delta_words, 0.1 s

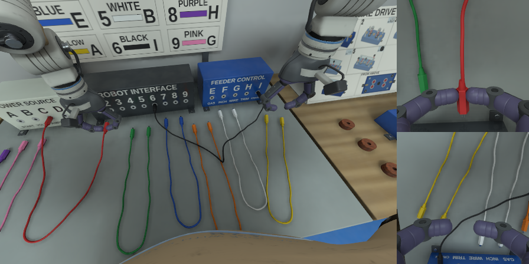R 212 280 282, 0 100 0, -98 0 -18, 22, tips 0 -20 130, 0 19 130. L -283 367 280, 0 100 0, -99 0 -17, 7, tips 0 11 129, 0 -12 130. Base. Camera 415, 0 80 60, 100 0 0

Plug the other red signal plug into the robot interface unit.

R right 0 open 1t500500500i500500500 L left 33 up 5 away 16 tipaway 0 close 7t500496498i500508497 B500500500
